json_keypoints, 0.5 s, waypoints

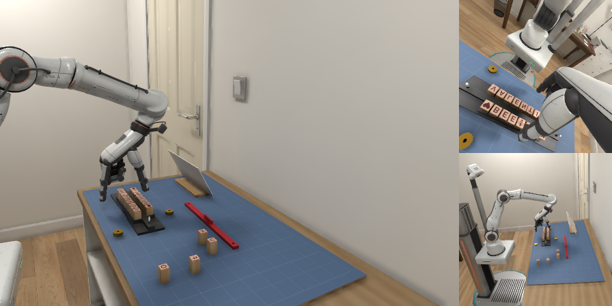R 483 187 77, 9 1 -100, -99 -8 -10, 77, tips 21 1 179, 20 136 179, 9 62 105, -14 57 93, -31 57 83. Base. Camera 344 -891 489, 41 87 -26, 91 -42 3
{"arm": {"points": [472.2, 185.3, 196.7, 531.6, 191.1, 81.9, 435.4, 182.9, 72.7], "thumb": [21.1, 0.8, 179.1], "index": [19.8, 136.1, 179.5], "middle": [9.1, 62.1, 104.7], "ring": [-14.2, 57.3, 93.1], "little": [-31.1, 56.5, 82.8]}, "base": [0.0, 0.0, 0.000]}

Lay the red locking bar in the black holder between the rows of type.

{"arm": {"points": [472.1, 185.1, 196.8, 541.4, 191.9, 82.9, 425.4, 182.0, 71.7], "thumb": [21.1, -13.6, 175.7], "index": [21.3, 146.2, 176.6], "middle": [9.1, 62.3, 105.4], "ring": [-14.2, 57.5, 93.3], "little": [-30.0, 55.6, 83.8]}, "base": [0.1, 0.0, 0.000]}
